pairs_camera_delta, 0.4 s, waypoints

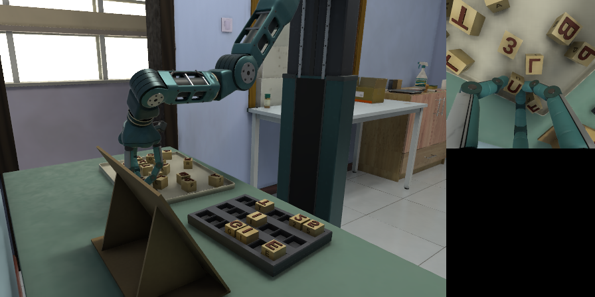R -200 79 825, -1 96 27, 57 23 -79, 19, tips 0 -32 153, 9 5 152, -9 5 153. Base. Camera 332, 1 -96 -27

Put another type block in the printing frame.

position x=-2 y=-32 z=-12 rotation rx=-0.7 ry=+2.4 rz=+1.1 grip=-15 thumb thumb_x=+0 thumb_y=+14 thumb_z=-5 index index_x=-7 index_y=-4 index_z=-4 middle middle_x=+7 middle_y=-4 middle_z=-4 | base forward=+0 left=+0 turn_left=+0.0
